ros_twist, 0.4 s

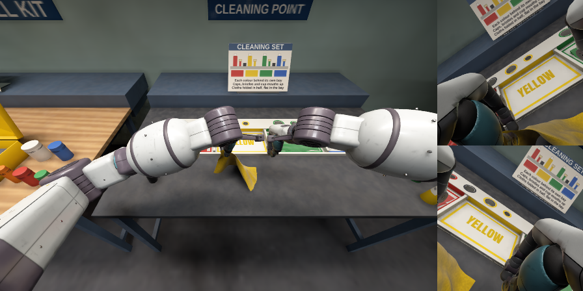R 622 -217 164, 1 -1 -100, 100 0 1, 0, tips 21 51 153, 30 65 155, 6 64 154. L 621 -32 165, 0 0 -100, -100 0 0, 0, tips 22 -51 151, 30 -70 154, 6 -69 153. Base. Head 0 46. Camera 201 0 633, 70 0 -72, 0 -100 0

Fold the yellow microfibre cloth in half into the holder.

right_twist: {linear: {x: 0.000, y: 0.015, z: -0.001}, angular: {x: 0.00, y: 0.00, z: 0.00}}
right_gripper: {position: 0.000}
right_thumb: {thumb_x: -0.001, thumb_y: -0.013, thumb_z: 0.001}
right_index: {index_x: 0.002, index_y: 0.012, index_z: 0.001}
right_middle: {middle_x: 0.000, middle_y: 0.009, middle_z: 0.001}
left_twist: {linear: {x: 0.018, y: 0.023, z: -0.010}, angular: {x: 0.00, y: 0.00, z: 0.00}}
left_gripper: {position: 0.000}
left_thumb: {thumb_x: 0.000, thumb_y: 0.000, thumb_z: 0.000}
left_index: {index_x: 0.000, index_y: 0.000, index_z: 0.000}
left_middle: {middle_x: 0.000, middle_y: 0.000, middle_z: 0.000}
cmd_vel: {linear: {x: 0.000, y: 0.000}, angular: {z: 0.000}}
head: {pan: 0.00, tilt: 0.00}
